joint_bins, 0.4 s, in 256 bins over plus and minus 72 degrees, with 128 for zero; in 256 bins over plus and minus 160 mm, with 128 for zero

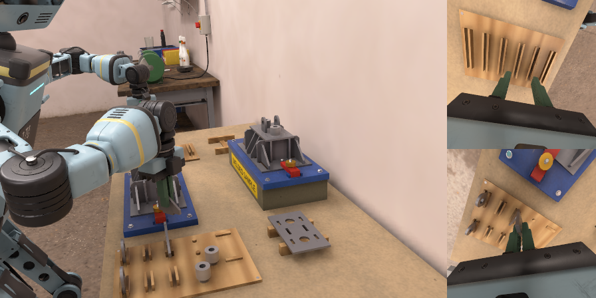R joints 85 57 -64 114 -102 98 98, 446 -294 123, 0 0 -100, 71 70 0, 5. L joints 126 72 -113 114 91 -79 -49, 427 381 130, 0 -1 -100, -100 -1 0, 43. Torso joints 446. Base. Camera 411 -1134 536, 20 92 -33, 97 -24 -7

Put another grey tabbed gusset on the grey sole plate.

136 106 123 125 128 135 97 1 128 128 128 128 128 128 128 100 128 128 128 128
